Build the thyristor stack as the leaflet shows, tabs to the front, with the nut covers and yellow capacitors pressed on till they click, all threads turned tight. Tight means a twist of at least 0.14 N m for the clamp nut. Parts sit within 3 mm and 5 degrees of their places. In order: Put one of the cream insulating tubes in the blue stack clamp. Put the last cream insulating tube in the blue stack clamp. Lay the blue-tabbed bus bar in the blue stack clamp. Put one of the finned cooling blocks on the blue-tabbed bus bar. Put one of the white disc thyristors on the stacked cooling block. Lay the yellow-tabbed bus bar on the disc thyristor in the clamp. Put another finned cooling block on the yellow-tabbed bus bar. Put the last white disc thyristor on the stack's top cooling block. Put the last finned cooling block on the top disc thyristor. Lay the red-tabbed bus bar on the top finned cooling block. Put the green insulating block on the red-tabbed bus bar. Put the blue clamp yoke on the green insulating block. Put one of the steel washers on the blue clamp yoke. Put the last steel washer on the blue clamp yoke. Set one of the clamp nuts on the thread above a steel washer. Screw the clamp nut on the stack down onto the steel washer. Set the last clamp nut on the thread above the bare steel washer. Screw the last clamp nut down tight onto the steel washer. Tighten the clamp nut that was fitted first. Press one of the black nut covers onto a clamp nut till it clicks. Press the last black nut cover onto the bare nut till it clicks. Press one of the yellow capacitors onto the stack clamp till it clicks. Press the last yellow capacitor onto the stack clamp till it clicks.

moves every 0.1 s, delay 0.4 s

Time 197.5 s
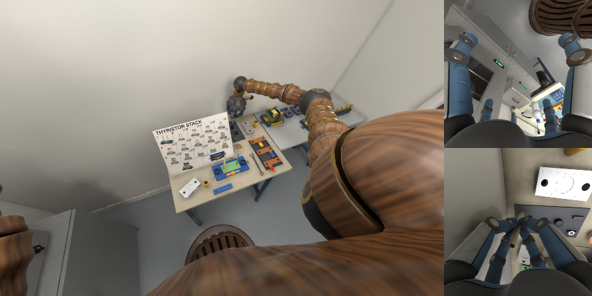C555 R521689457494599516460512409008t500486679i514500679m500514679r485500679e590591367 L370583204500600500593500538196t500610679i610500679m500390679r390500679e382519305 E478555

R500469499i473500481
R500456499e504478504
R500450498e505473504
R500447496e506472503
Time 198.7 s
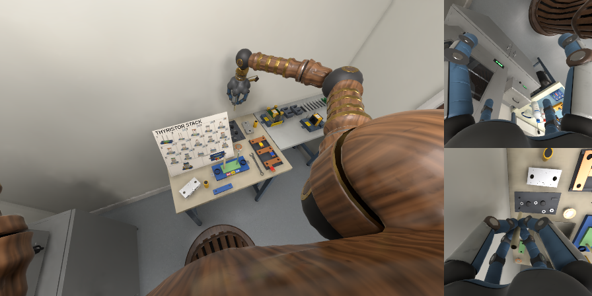C555 R521649444495599516460512409006t500487678i512500678m500513679r486500678e604569364 L370582203500600500593500538196t500610679i610500679m500390679r390500679e382519305 E478555

R500490447
R500493446497500500500
R501495446e515496489
R500496446e512496490
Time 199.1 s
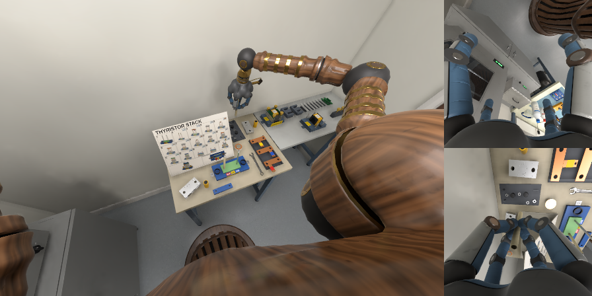C555 R522642422495599514460511409006t500487678i512500678m500513679r486500678e615563358 L370582204500600500593500538196t500610679i610500679m500390679r390500679e382519305 E478555

R500496446498500499500e512498491
R500498446497500499500e508499493
R500498446e508498493
R500500446e508500493
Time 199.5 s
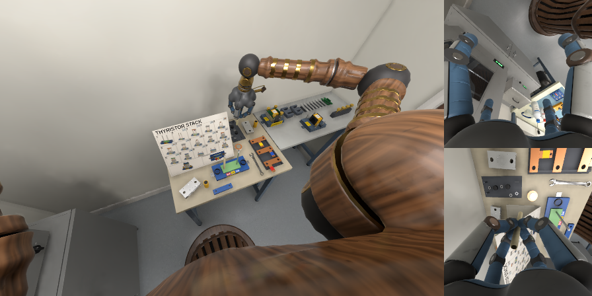C555 R522640400495599513460510409006t500487678i512500678m500513679r486500678e622562352 L370582204500600500593500538196t500610679i610500679m500390679r390500679e382519305 E478555

R500502448498499500500e505503495
R500506456497500500500e503505497
R500509467
R500507481
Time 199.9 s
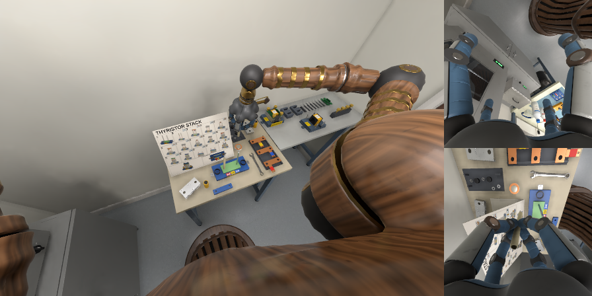C555 R523639377496599512460509409006t500487678i512500678m500513679r486500678e627561348 L370583204500600500593500538196t500610679i610500679m500390679r390500679e382519305 E478555

hold
hold
hold
hold
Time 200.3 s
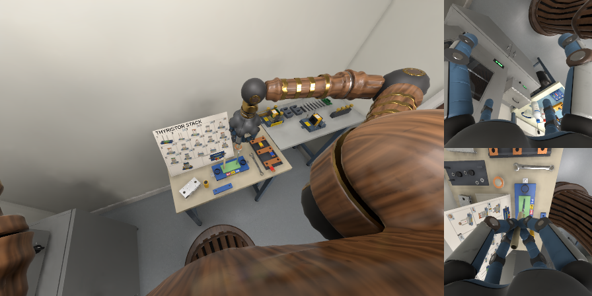C555 R523642363496599510460507409006t500487678i512500678m500513679r486500678e629563347 L370582204500600500593500538196t500610679i610500679m500390679r390500679e382519306 E478555

R500501498
R500504498501500500500
R500505498
R500504498
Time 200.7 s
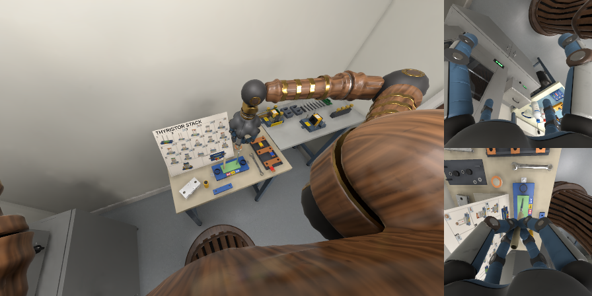C555 R523642363496600509460507409006t500487678i512500678m500513679r486500678e629563347 L370582204500600500593500538196t500610679i610500679m500390679r390500679e382519305 E478555

R500503498
R500503499
R500504499
R500504498
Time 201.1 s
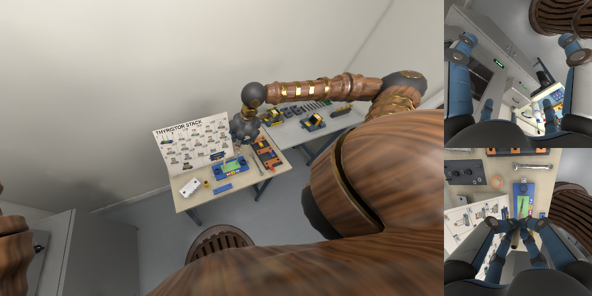C555 R523644363496599510460507409006t500487678i512500678m500513679r486500678e629564347 L370582204500600500593500538196t500610679i610500679m500390679r390500679e382519305 E478555

R500502498501500500500
R500500499
hold
hold
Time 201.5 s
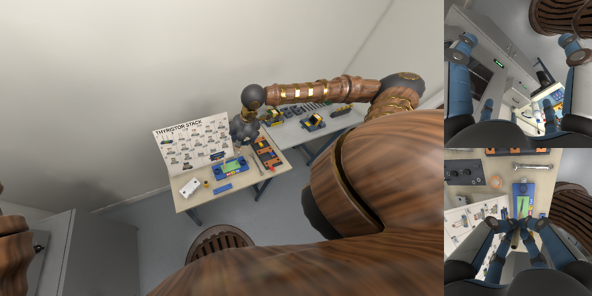C555 R523646362496599510460507409006t500487678i512500678m500513679r486500678e629566347 L370583204500600500593500538196t500610679i610500679m500390679r390500679e382519305 E478555

R500500499
R500506499
R500511499
R500514498
R500515498
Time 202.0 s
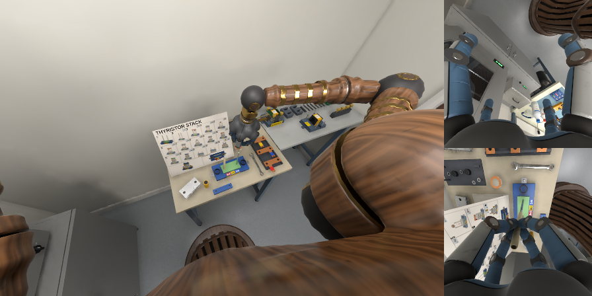C555 R523647363496599510460508409006t500487678i512500678m500513679r486500678e629566347 L370583204500600500593500538196t500610679i610500679m500390679r390500679e382519305 E478555

R500517498
R500519499
R500525499
R500531499
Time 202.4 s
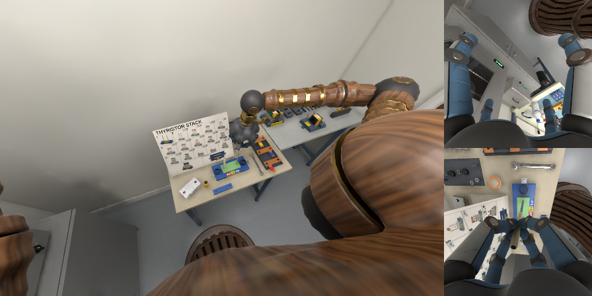C555 R523653363496599510460508409006t500487678i512500678m500513679r486500678e629570347 L370583204500600500593500538196t500610679i610500679m500390679r390500679e382519306 E478555

R500534499e495518501
R500534499
R500533499
R500531499
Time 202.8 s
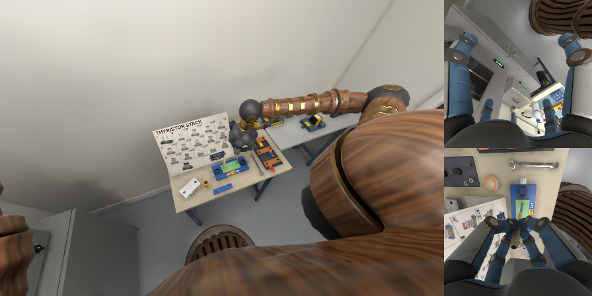C555 R523664363496599510460508409006t500487678i512500678m500513679r486500678e628577347 L370583204500600500593500538196t500610679i610500679m500390679r390500679e382519306 E478555

R501524499
R500516499
R500507499
R500502499
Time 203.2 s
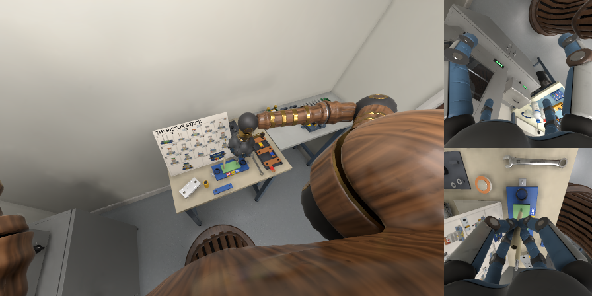C555 R523679363496599510460508409006t500487678i512500678m500513679r486500678e626585346 L370583204500600500593500538196t500610679i610500679m500390679r390500679e382519306 E478555

hold
hold
Rt499514491i486499492m501479487r515500491
Rt500488504i517499506m501506501r484500506
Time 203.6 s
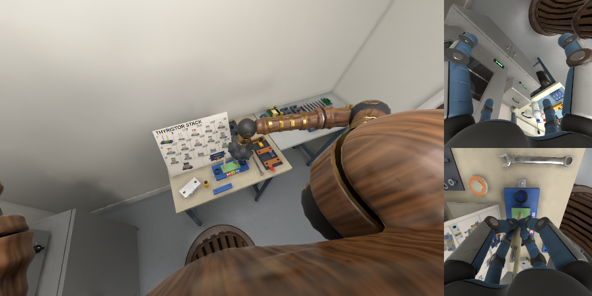C555 R523683363496599510460508409006t500487678i512500678m500513679r486500678e626588346 L370583204500600500593500538196t500610679i610500679m500390679r390500679e382519306 E478555

Rt500448510i578500508m501552509r423500508
Rt500419506i621500487m500581505r379500487
Rt500427498i610500473m499584497r391500473
Rt500458493i563500471r446500478
Rt500478493i525500483m500525493r481500488
Rt500488496i509500492m500509497r489500491
